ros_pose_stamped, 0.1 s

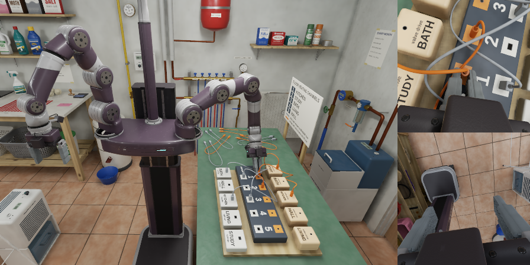R 284 -323 319, 0 0 -100, 0 -100 0, 94. L 41 553 81, 59 7 -81, 13 -99 1, 12. Base. Camera 971 232 823, -88 0 -48, 0 100 1
right_pose: {position: {x: 0.2838, y: -0.3232, z: 0.3193}, orientation: {x: 1.000, y: 0.000, z: 0.001, w: 0.001}}
right_gripper: {position: 0.0940}
left_pose: {position: {x: 0.0410, y: 0.5533, z: 0.0807}, orientation: {x: -0.948, y: -0.065, z: -0.310, w: 0.016}}
left_gripper: {position: 0.0116}
base: {forward: 0.0000, left: 0.0000, turn_left: 0.000}

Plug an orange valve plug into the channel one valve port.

right_pose: {position: {x: 0.2837, y: -0.3235, z: 0.3192}, orientation: {x: 1.000, y: 0.000, z: 0.001, w: 0.001}}
left_pose: {position: {x: 0.0406, y: 0.5580, z: 0.0808}, orientation: {x: -0.950, y: -0.065, z: -0.304, w: 0.015}}
left_gripper: {position: 0.0000}
base: {forward: 0.0001, left: 0.0000, turn_left: 0.000}
